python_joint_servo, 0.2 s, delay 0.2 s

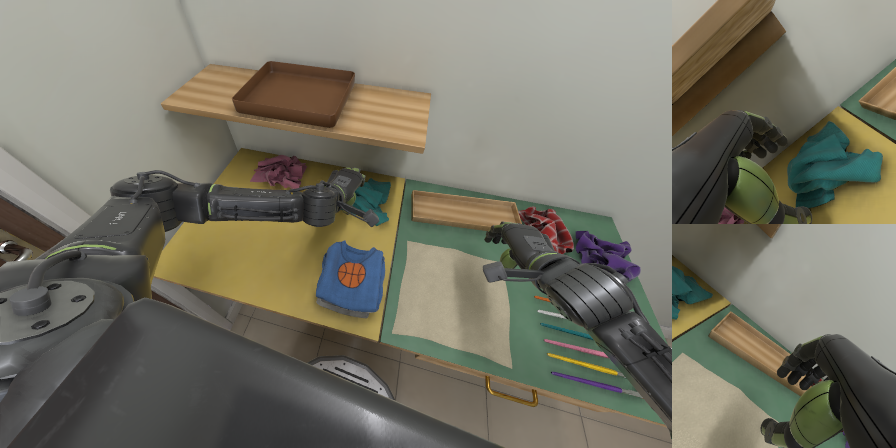R joints 20 52 -35 129 19 -66 46, 460 -204 190, 26 4 -96, 95 16 26, 48, tips 15 15 124, 21 78 126, 4 78 125, -13 79 122, -28 81 110. L joints 55 44 -83 110 1 -64 82, 542 138 154, 38 -2 -93, -92 6 -38, 72, tips 15 -3 124, 21 -90 126, 4 -90 125, -13 -90 122, -27 -92 108. Torso joints 459. Base. Head 20 55. Camera 91 24 678, 54 20 -82, 34 -94 0
right.servo_j([0.346, 0.907, -0.617, 2.252, 0.333, -1.151, 0.811])
right.gripper.move(0.048)
right.move_thumb(0.015, 0.015, 0.124)
right.move_index(0.021, 0.078, 0.126)
right.move_middle(0.004, 0.078, 0.125)
right.move_ring(-0.013, 0.079, 0.122)
right.move_little(-0.028, 0.081, 0.110)
left.servo_j([0.965, 0.762, -1.442, 1.928, 0.026, -1.112, 1.436])
left.gripper.move(0.072)
left.move_thumb(0.015, -0.003, 0.124)
left.move_index(0.021, -0.090, 0.126)
left.move_middle(0.004, -0.090, 0.125)
left.move_ring(-0.013, -0.090, 0.122)
left.move_little(-0.027, -0.092, 0.108)
torso.move(0.459)
base.move(0.000, 0.000, 0.000)
head.move(0.351, 0.953)

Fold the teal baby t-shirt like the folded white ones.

right.servo_j([0.345, 0.908, -0.616, 2.254, 0.334, -1.152, 0.812])
left.servo_j([0.946, 0.636, -1.467, 1.667, -0.061, -0.945, 1.473])
left.move_ring(-0.013, -0.091, 0.122)
